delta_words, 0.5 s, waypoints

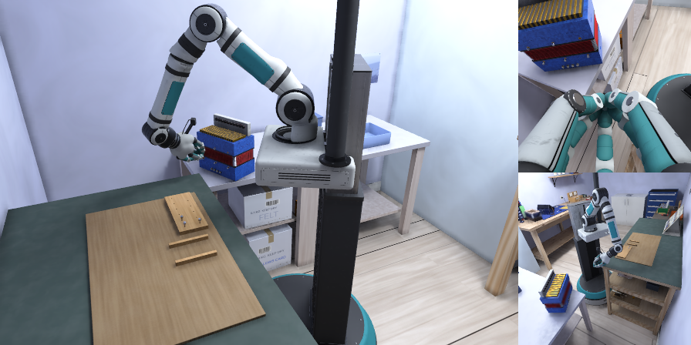R -241 607 1409, 45 60 66, 1 74 -67, 3, tips 0 -9 146, 9 -3 147, 6 8 147, -5 8 147, -9 -3 147. Base. Camera 1510, 0 44 90, 100 1 0

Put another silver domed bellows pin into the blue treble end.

R right 54 down 83 away 186 tipaway 14 ccw 1 tipright 17 close 3t500510494i486505491m491487490r511488490l517506488 B500500500
